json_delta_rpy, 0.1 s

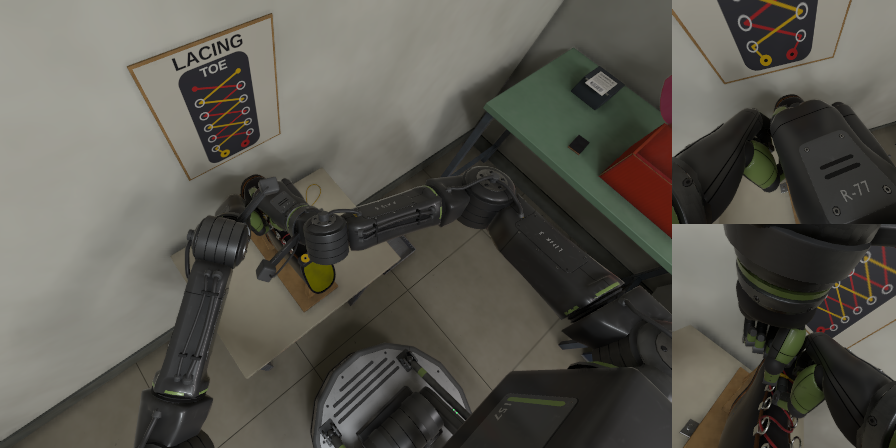R 604 19 173, 32 -5 -95, 95 9 31, 8, tips 17 30 106, 18 64 108, 6 43 72, -10 42 63, -21 39 58. L 597 38 166, -14 -46 -87, -98 -6 19, 0, tips 17 -39 106, 19 -51 108, 6 -44 68, -10 -41 60, -22 -40 54. Base. Camera 314 153 800, 27 -34 -90, -62 -78 11

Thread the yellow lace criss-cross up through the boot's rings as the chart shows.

{"right": {"grip": 0.07, "middle": {"middle_x": 0.0, "middle_y": -0.3, "middle_z": 1.2}, "ring": {"ring_x": 0.5, "ring_y": -0.6, "ring_z": 1.7}}}
